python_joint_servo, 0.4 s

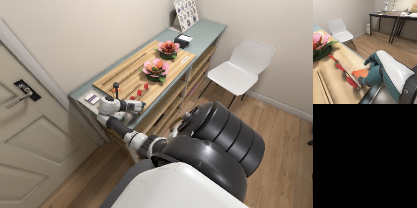R joints 18 0 69 -50 -106 161, 417 -392 47, 30 -57 -76, -89 -46 -1, 27, tips 15 18 125, 15 76 125, 6 44 74, -10 40 66, -22 39 59. Torso joints 446. Base. Head -53 53. Camera 36 -63 691, 36 -48 -80, -80 -60 0
arm.servo_j([0.320, -0.001, 1.210, -0.866, -1.844, 2.804])
arm.gripper.move(0.027)
arm.move_thumb(0.015, 0.018, 0.125)
arm.move_index(0.015, 0.076, 0.125)
arm.move_middle(0.006, 0.044, 0.074)
arm.move_ring(-0.010, 0.040, 0.066)
arm.move_little(-0.022, 0.039, 0.059)
torso.move(0.446)
base.move(0.000, 0.000, 0.000)
head.move(-0.926, 0.919)

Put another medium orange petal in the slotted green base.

arm.servo_j([0.320, -0.006, 1.181, -0.863, -1.826, 2.827])
arm.move_ring(-0.010, 0.040, 0.065)
arm.move_little(-0.021, 0.039, 0.059)
